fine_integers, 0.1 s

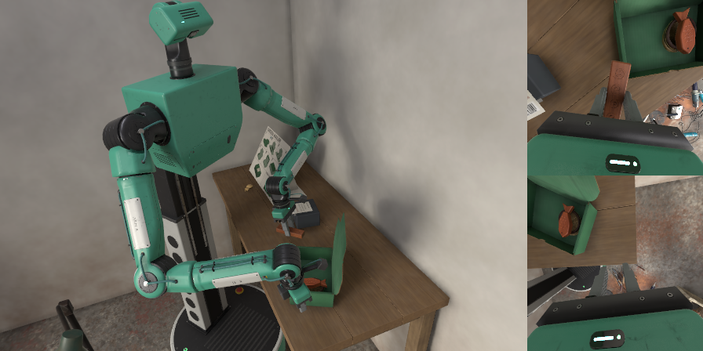R 540 -151 178, 1 22 -98, 86 -50 -10, 28. L 304 176 126, 20 2 -98, 11 -99 0, 31. Base. Camera 910 -731 1016, -54 68 -50, 81 57 -9
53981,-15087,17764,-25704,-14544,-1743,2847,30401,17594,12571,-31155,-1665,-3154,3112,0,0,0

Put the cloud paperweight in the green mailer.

53974,-15092,17768,-25700,-14540,-1743,2847,35339,16430,12691,-30832,-3681,-3244,0,1,-2,1
